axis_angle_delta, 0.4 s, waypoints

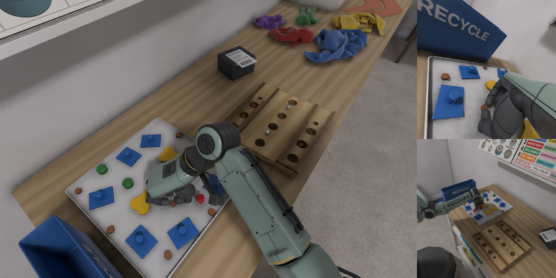R 616 16 6, 1 0 -100, 65 76 1, 3, tips 22 39 129, 24 69 130, 8 52 85, -13 49 75. Base. Camera 362 101 573, 47 -42 -78, -69 -72 -3

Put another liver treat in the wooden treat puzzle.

position: 0.0 0.0 0.2; gripper: 0.0; thumb: 0.1 0.2 -0.1; index: 0.0 -0.2 -0.1; middle: 0.0 0.0 -0.1; ring: 0.0 0.0 0.0
base: 0.0 0.0 0.0
